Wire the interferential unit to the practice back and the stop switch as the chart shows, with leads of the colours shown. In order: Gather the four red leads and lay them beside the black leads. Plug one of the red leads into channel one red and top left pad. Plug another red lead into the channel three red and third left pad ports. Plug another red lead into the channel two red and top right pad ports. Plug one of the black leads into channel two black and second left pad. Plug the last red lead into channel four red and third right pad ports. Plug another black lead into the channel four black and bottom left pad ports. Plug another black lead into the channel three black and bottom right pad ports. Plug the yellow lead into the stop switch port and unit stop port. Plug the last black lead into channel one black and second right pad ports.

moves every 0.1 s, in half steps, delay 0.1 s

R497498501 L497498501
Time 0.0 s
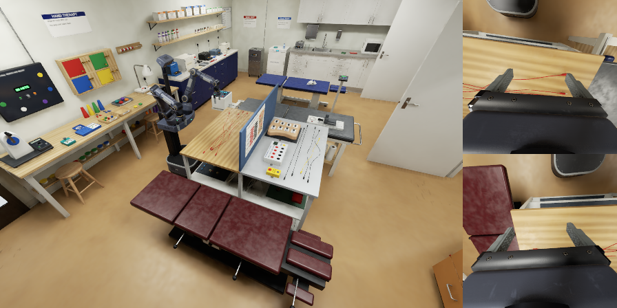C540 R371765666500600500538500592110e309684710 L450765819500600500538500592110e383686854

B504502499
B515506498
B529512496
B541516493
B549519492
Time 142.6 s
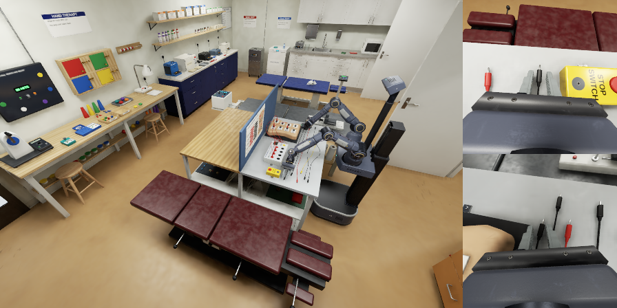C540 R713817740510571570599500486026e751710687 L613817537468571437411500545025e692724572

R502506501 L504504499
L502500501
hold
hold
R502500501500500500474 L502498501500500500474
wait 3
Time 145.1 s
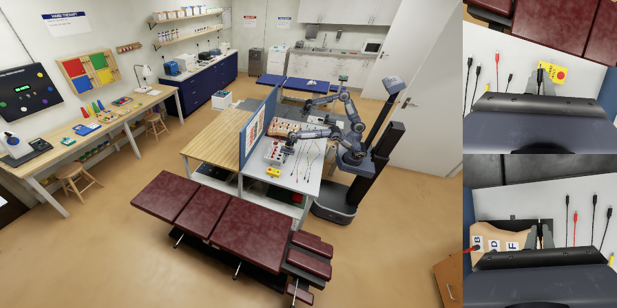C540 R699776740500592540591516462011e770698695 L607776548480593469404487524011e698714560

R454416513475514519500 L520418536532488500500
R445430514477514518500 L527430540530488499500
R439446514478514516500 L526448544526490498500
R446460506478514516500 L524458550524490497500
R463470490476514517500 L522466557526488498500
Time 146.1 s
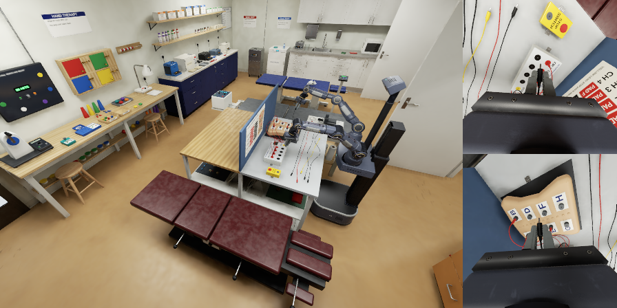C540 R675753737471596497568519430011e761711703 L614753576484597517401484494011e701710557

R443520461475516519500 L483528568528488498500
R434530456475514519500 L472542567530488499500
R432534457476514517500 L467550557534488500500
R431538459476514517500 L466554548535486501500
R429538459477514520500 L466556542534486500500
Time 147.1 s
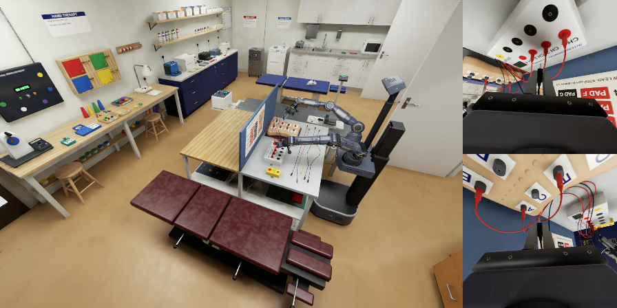C540 R639773717438573471543500410011e750729705 L606781602477573564406500466010e695721548

R489560503 L533560496
R492556506 L526556491
R496538505 L517536493
R501522503 L512522495
R504508501
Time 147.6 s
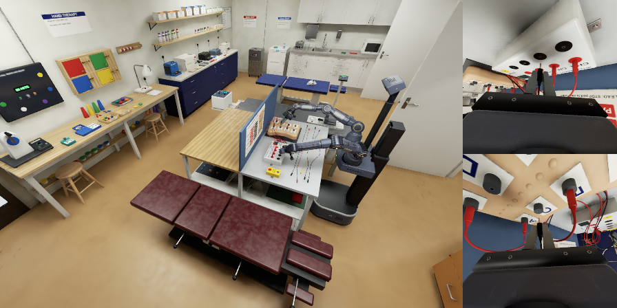C540 R636787717437572471542500409011e746738706 L613795601476572566406500466010e696722541

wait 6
R504498499
hold
hold
R504504499 L502506501
R504510499 L502512501
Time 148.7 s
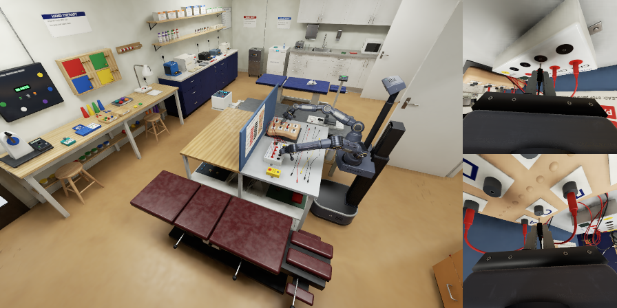C540 R636788717437572471542500409011e746738706 L613795601476572565406500466010e696722541

R504512499 L503514499
R504510499 L503510499
R504510499 L502508501
R503510499 L502508501
hold
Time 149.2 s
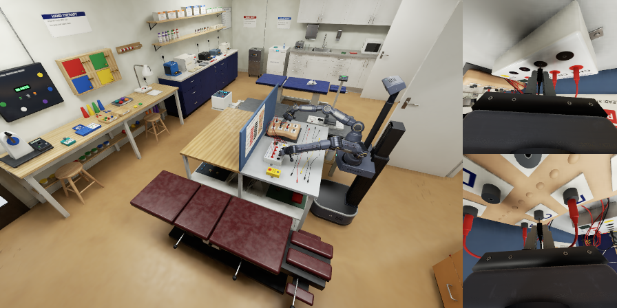C540 R636791717436571471542501409011e746739707 L613799601476572566406500466010e695724541

L502504501
R504504499
hold
L502504501
R506512500 L503512499
R507522498 L503522499
R509530499 L504526499
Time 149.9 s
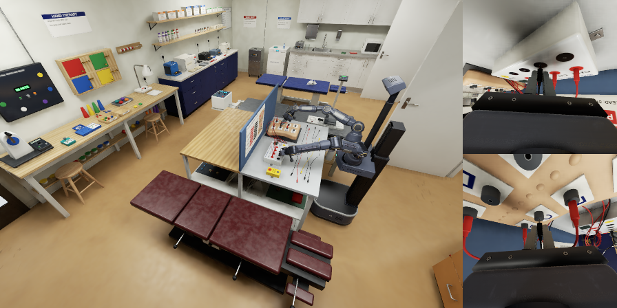C540 R636791717436571471542501409011e746740707 L613800601476571566406500466010e695725540

R509534497 L504528499
L504526499
hold
R507514498 L503512499
R504504499 L502504501
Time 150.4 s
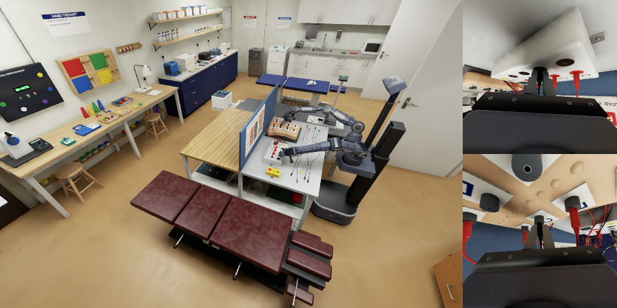C540 R636794717435570471542501409011e747740708 L613802601475570567406500466011e695727540

R504498499 L502500501
R504496499 L502496501
R504494499 L502494501
hold
hold
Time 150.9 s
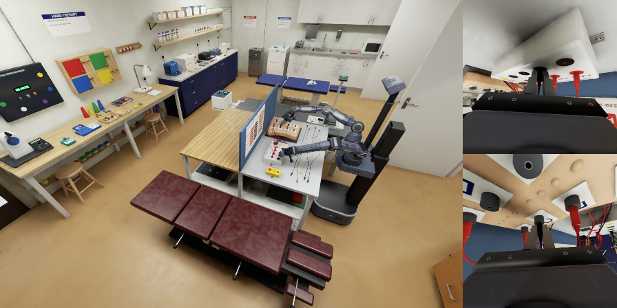C540 R636794717437572471542500409011e746740707 L613802601477572566406501466011e695726540

hold
R504494499500500500515 L503494499499498502515
hold
hold
hold
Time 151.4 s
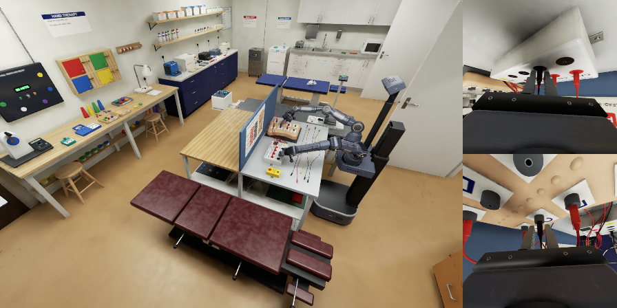C540 R636793717437572471542500409026e746740707 L613801601475572565406500465023e695725541

R508498502 L503498497
R524478510 L511478478
R545456518 L519456460498502499500
R561452519506496495500 L523444448490506499500
R568460517512494487500 L523446447480508498500
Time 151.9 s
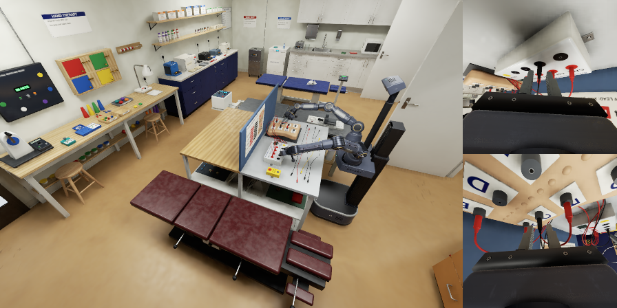C540 R642787720437572471543501410026e751734710 L615795594476573564406499466026e698721538

R565468512518492483500 L522452450471508499500
R564474510519490479500 L522458452465510499500
R568480509522490476500 L524460451463512497500
R571484508522490476500 L523464448465512497500
R577488510522488476500 L525472441465512499500
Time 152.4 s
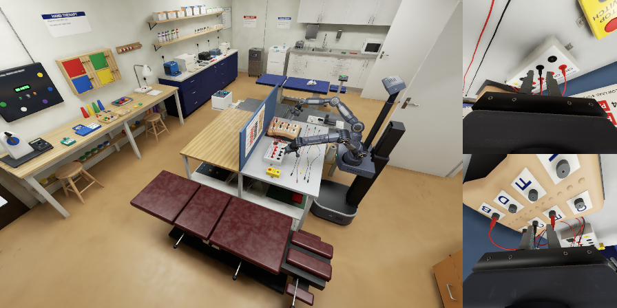C540 R661779723454587481551508414026e760718708 L621783580483589542403492476026e705709542

R579494510525488474500 L528484440465512499500
R580502511525488474500 L526494443467510498500
R580508511525488474500 L523502447469508499500
R580516513525488474500 L521510448471508499500
R578518512525488474500 L521512448471510499500
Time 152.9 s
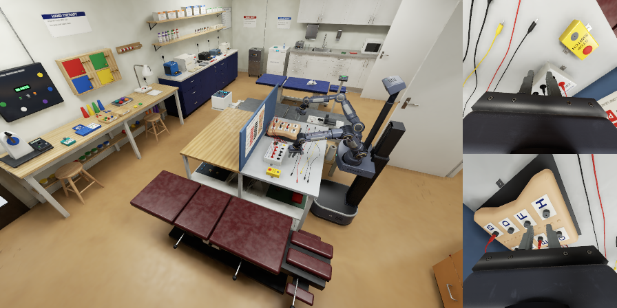C540 R682780726477597499563514423026e767706703 L627781564486598514401488489026e710703545

R578520512525488474500 L523516447469510499500
R578520512525488474500 L523518447469510499500
R580522513526488472500 L524520445467510498500
R578520512526488472500 L524520445467510498500
R578520512525488474500 L521522448469510499500
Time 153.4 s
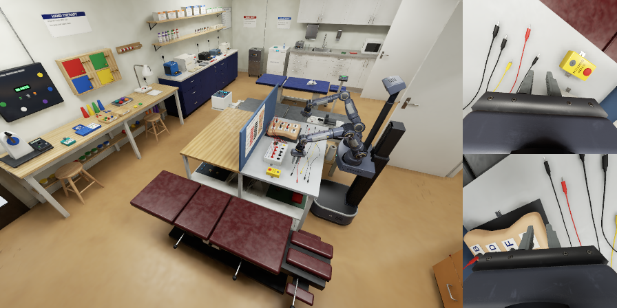C540 R703786730501598522575514435026e772698697 L633786549488598486401488503026e713700547

R575522514525490474500e506490489 L520522450469510499500
R572528512525490474500 L520526452468510500500
R563534512525488474500 L519532454466510500500
R551540510522490476500 L518540457466510500500
R541546509522490478500 L514546462465510499500
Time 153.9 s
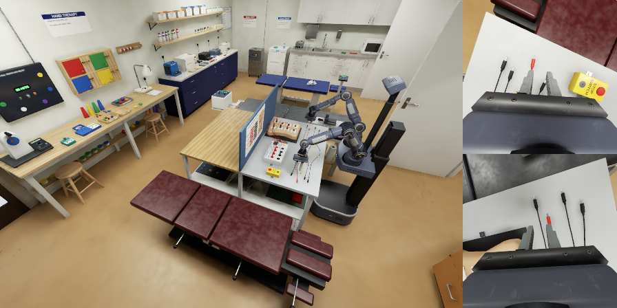C540 R722794733520587545584509446026e773695693 L638794536485590458402491516026e712699550

R529552507521490479500 L509550471463510499500
R522552505519490479500 L507550479465510499500
R515546505516492482500 L505544485471510499500
R511536504515494486500 L506534489477508499500
R508518501 L504518493487504500500
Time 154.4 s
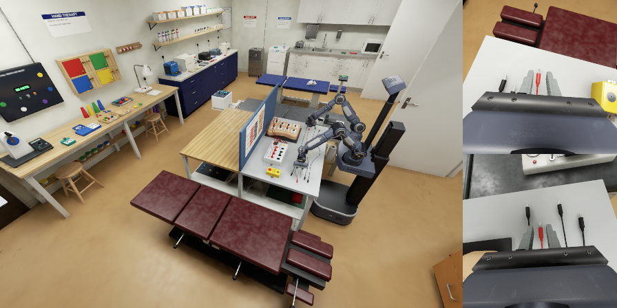C540 R728807735530573561589501455026e760702690 L639807529481573434404499527026e704706561

hold
R502498501500500500500
hold
R502506501 L502504501
R500526500 L501526503
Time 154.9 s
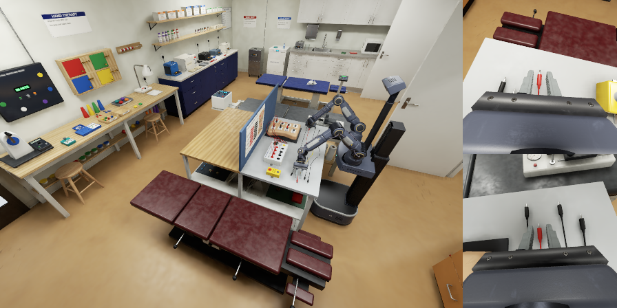C540 R728809735531571563590500456026e757705689 L639809528480571432404500528026e702708563

R499544502 L501544503
R499540502 L502538501
R502526501 L503524499
R503512499 L502512501e491512495
R503506499 L502504501
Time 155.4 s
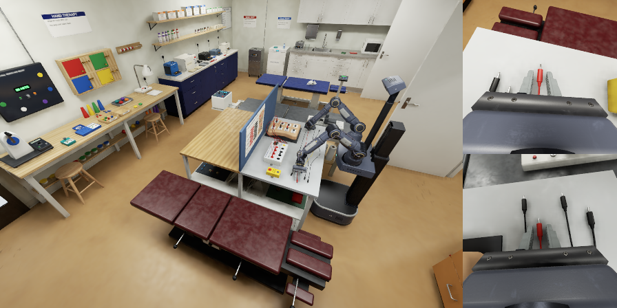C540 R728818735532571563590500455026e752710689 L639818529480571432404500528026e698713565

hold
R502500501
R502500501500498500474 L502500501500500500474
hold
hold
hold
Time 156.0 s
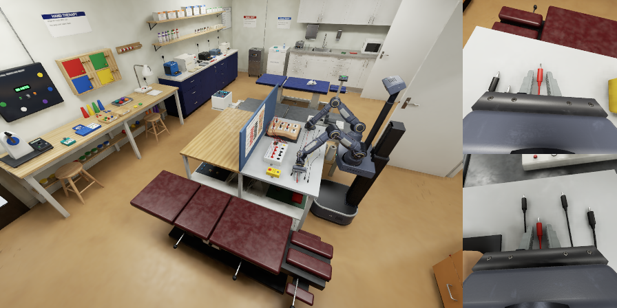C540 R728818735531570564590500456026e751711689 L639818529480571432404500527025e698714564

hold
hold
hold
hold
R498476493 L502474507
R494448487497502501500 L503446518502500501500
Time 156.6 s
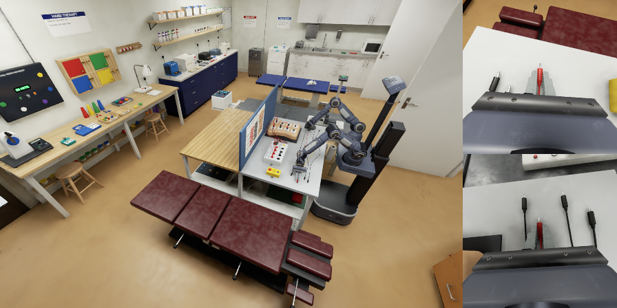C540 R728818735531570564590500456011e751711689 L639818529481571432404500527010e698714564

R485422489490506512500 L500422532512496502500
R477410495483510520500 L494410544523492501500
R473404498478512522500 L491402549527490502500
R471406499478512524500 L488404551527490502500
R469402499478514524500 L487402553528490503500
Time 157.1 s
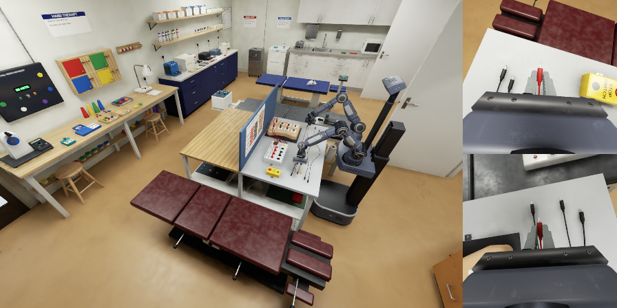C540 R723798733525581553587505450011e766698690 L638798538483579442403495523011e708701559

R470404497478514524500 L488404551528490503500
R470406497478512524500 L486404550527490502500
R469406499480512523500 L486404550527490502500
R467404498480512523500 L488404551528490503500
R465402497478512524500 L487402553528490503500
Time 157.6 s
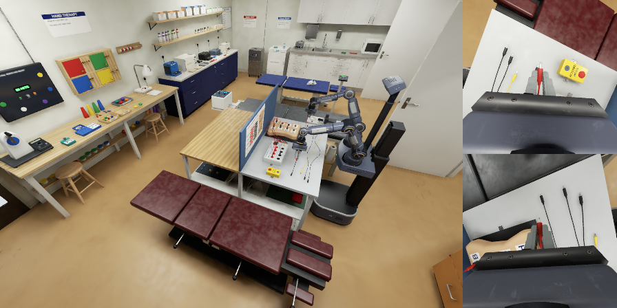C540 R714771733510594533577513438011e780692693 L634771553485592463401489511010e716695555

R465406497478512524500 L486406556528490503500
R459414497480512523500 L484414564527490502500
R451422497481512521500 L480422576527490502500
R445432495481510519500 L478432588528490503500
R439444495483510520500 L479444598528490503500
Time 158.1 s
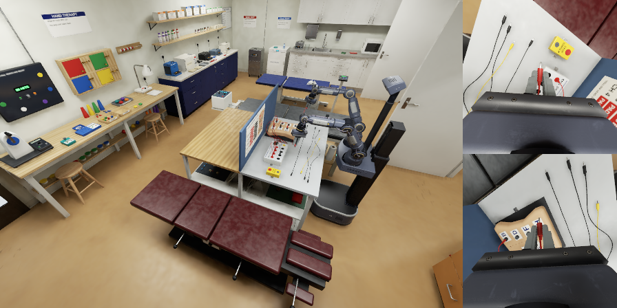C540 R702746732491599513566515427011e780693695 L629746570485598487401485498010e714696558

R437458495486508519500 L484458604528490503500
R435474492484508518500 L494474611531488501500
R437486488484510518500 L501488616531488501500
R445496482486510519500 L499498615530490503500
R450506480486508519500 L493508613530490503500
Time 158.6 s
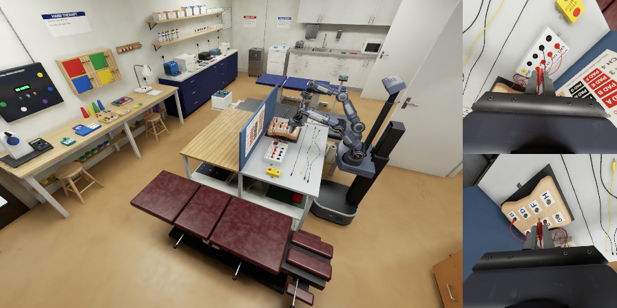C540 R684736730475597499557514419011e766702697 L626736600484598513402486483010e707703568

R450520484484508518500 L482526603530490503500
R446536493484510518500 L468544595528490503500
R442550503484510518500 L456564578527490502500
R444560510484508518500 L449576561526490504500
R453568516485508520500 L450584539526490504500
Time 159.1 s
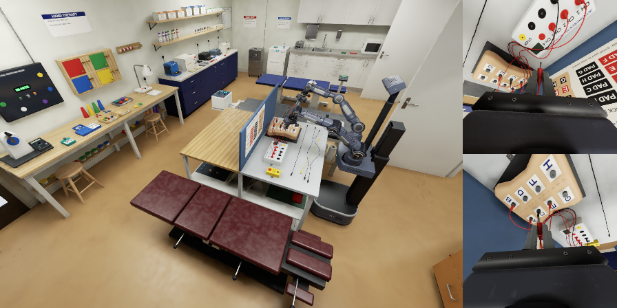C540 R668744727459590488548510413011e762708700 L619745628480591537405491471010e701709575

R463574518483510520500 L455592521526490504500
R477580514483512522500 L465600510528490505500
R489582507483510522500 L480602504528490505500
R499582504483510520500 L492602498524492503500
R504578499486508517500 L500594494520494502500
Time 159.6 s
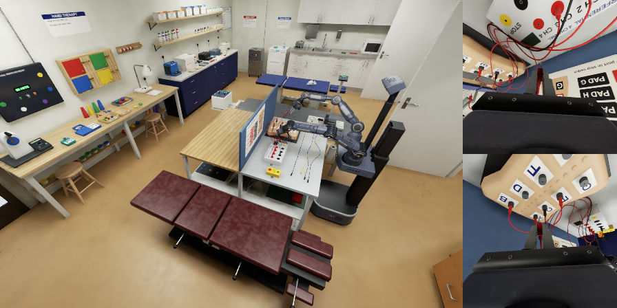C540 R659765731441578479538503408011e765715710 L608771635473578557408497460010e695718567

R514576496 L507586490512496502500
R519564492 L516568488
R519550492500500500500 L519554492
R516538495 L515540492
R510522495 L510520495
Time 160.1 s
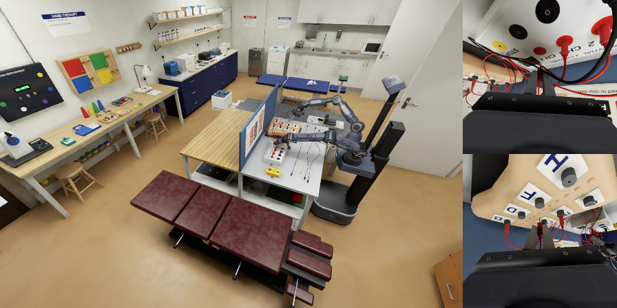C540 R662784730435572476534500406011e770718717 L610792633470572563409500458010e692723559

R505506497
hold
hold
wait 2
R501498498 L501500498
hold
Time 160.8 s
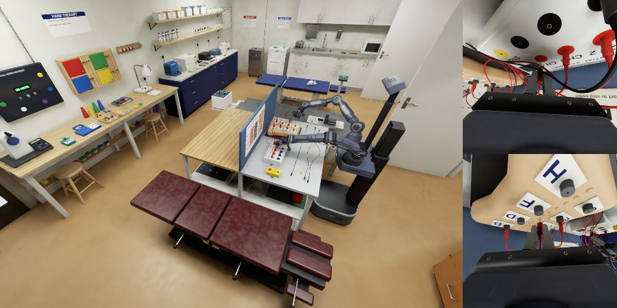C540 R663787730435572476534500406011e771719718 L611795633470572563409500458010e692724558

hold
hold
R503504499 L503504499
R500512500 L503510499
R500514500 L503512499
R503510499 L503510499
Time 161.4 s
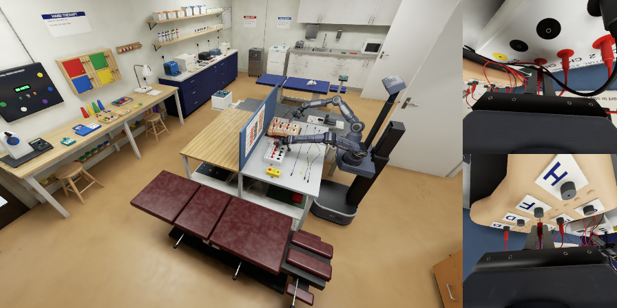C540 R662789730435572476535500406011e770720718 L611797632471572563409500458010e691725558

R503508499 L503508499
R503508499 L503508499
hold
L503508499
hold
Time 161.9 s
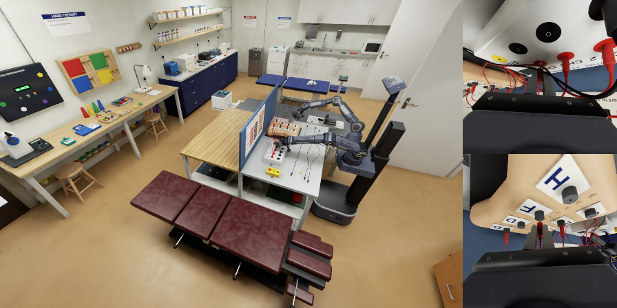C540 R662791730434572476534500406011e770721718 L611798633470571563409500458010e691726558

hold
L503500499
L503494499
R503504499 L503492497
L505494497
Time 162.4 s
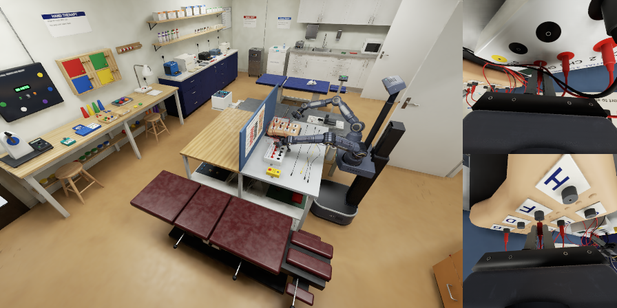C540 R662791730435572476534500406011e770721718 L611798633470572563409500458010e691726558

L504502499
L503506499
L503508499
L503510499
L503512499
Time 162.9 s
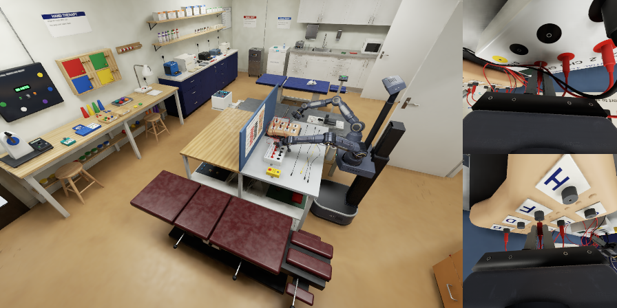C540 R662791730434572476534500406011e770721719 L611798632470572563409500458010e691726558

hold
hold
L503502497
L501494498
L498492499
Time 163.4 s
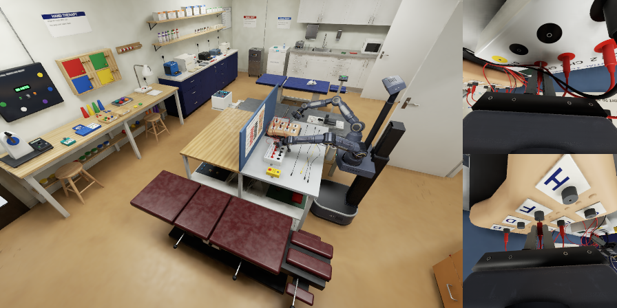C540 R662791730434572476534500406011e770721719 L611798633470572563409500458010e691726558

L497494503
L499502502
L500508500
L501510498
L503510499
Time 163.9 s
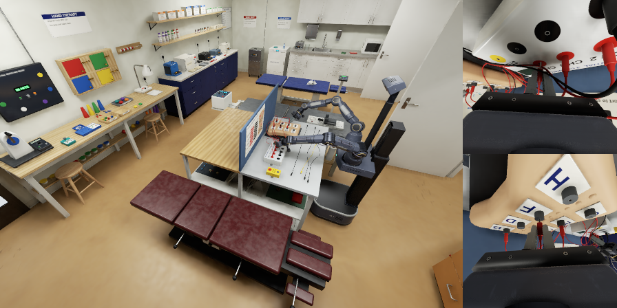C540 R662791730435572476534500406011e770721719 L610799633470572563409500458010e690727559

hold
L503510497
hold
hold
L503502497
L501494498
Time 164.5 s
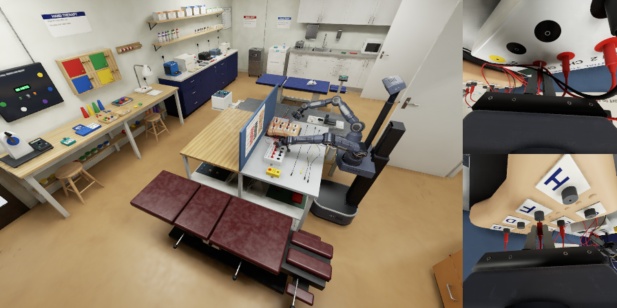C540 R662791730434572476534500406011e770721719 L610799633470571563409500458010e690727559

L501492498
hold
L503502499
L503508499
L503510499
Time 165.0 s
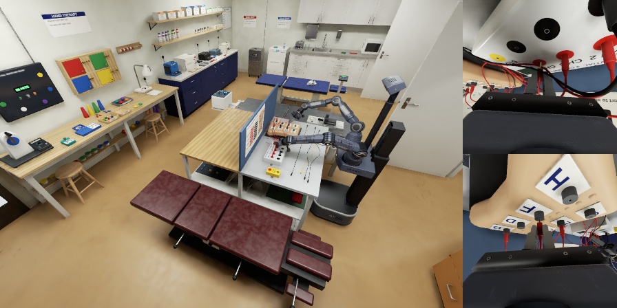C540 R662791730435572476534500406011e770721719 L610798633470572563409500458010e690727559

L503510499
L503510499
L503510499
hold
hold
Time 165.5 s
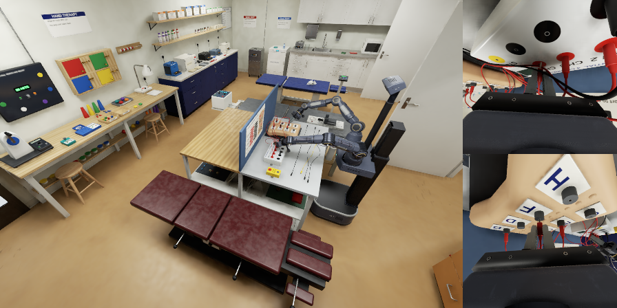C540 R662791730434572476534500406011e770721719 L610799633470571563409500458010e690727559

L503498497
L503488499
L500470500
L500454500
L503452499
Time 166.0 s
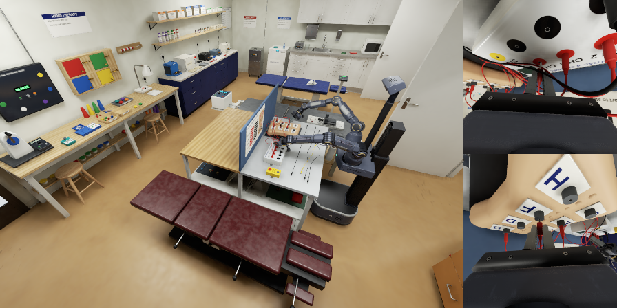C540 R662791730435572476534500406011e770721719 L610797633470572563409500458010e691726559

L503458499
L502474501
L502490501
hold
hold
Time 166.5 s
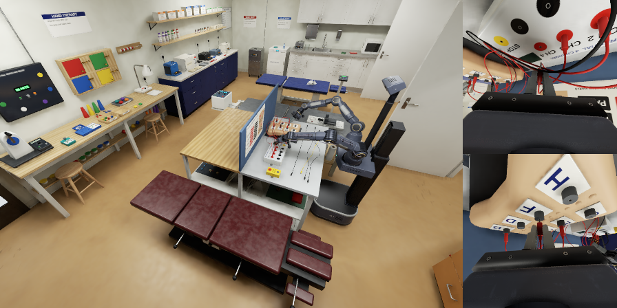C540 R662791730435572476534500406011e770721719 L610788633471572563409500458010e693722560

L503484499
L503470499
L503466499
L503472499
L500480500
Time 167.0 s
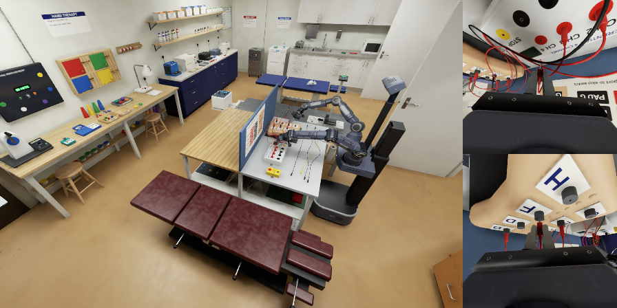C540 R662791730435572476534500406011e770721719 L610783633470572563409500458010e694720560

hold
hold
hold
R503512499
R504522499
R504526499
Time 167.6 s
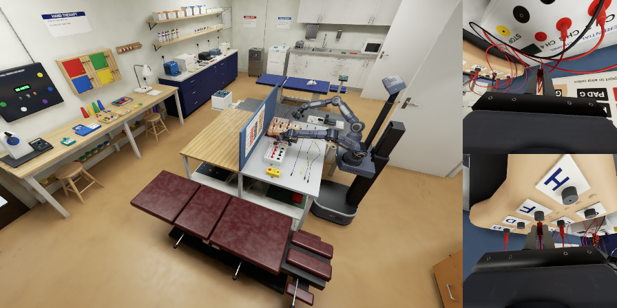C540 R662792730435572476534500406011e770721719 L610781633470572563409500458010e694719560

R505528497
R505528497
R504518499
R503512499
R503504499
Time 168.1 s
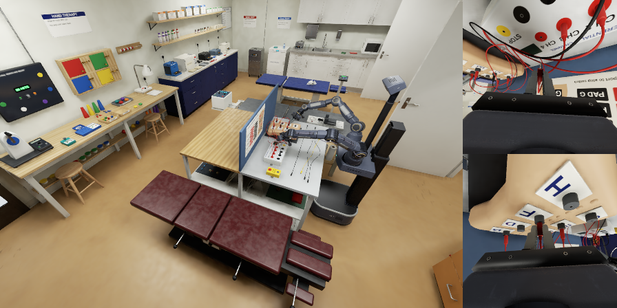C540 R662793730433571476534501406011e770723720 L610781633470572563409500458010e694719560

R503500499
R502496501
hold
hold
hold
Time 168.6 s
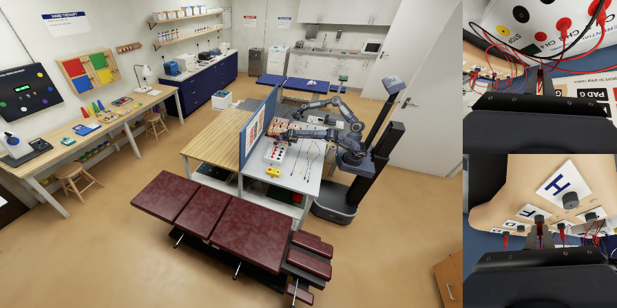C540 R662793730435572476535500406011e770722719 L610781633470572563409500458010e694719560

L502480488496504501500
L501458477489508501500
L498432461484514499500
L497418449477520499500
L501416431475522500500
